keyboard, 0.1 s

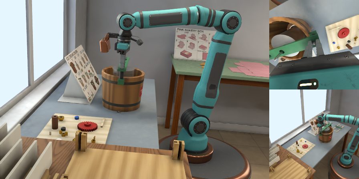R -34 372 1517, -1 100 1, -16 1 -99, 14. Base. Camera 645, 2 31 95, 100 -8 0

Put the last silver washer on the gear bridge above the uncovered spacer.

> f1 x14
